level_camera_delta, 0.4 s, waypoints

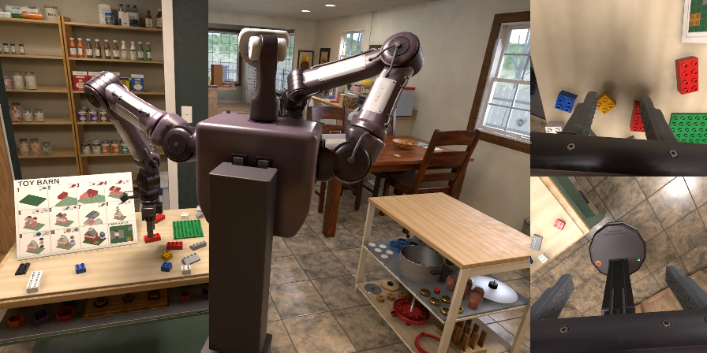R 99 342 1121, 0 100 0, 97 0 -23, 110. L -398 662 1195, -1 100 3, -20 -3 98, 50. Base. Camera 789, 2 33 94, 100 -5 0

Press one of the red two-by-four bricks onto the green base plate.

R500500500500500500500 L515520531501497501500 B500500500
